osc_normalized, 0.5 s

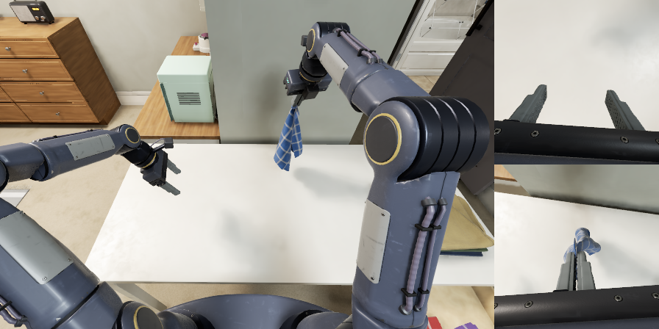R 647 -148 1187, 39 9 -92, 23 -97 0, 2. L 510 240 969, 7 -41 -91, -99 -17 0, 79. Base. Head 0 49. Camera 52 1 1577, 66 0 -75, 0 -100 0

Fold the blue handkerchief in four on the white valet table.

[-0.007, 0.536, 0.013, 0.003, -0.043, -0.021, 0.98, 0.011, 0.301, 0.009, 0.000, 0.000, 0.000, -0.44, 0.000, 0.000, 0.000, 0.000, 0.000]
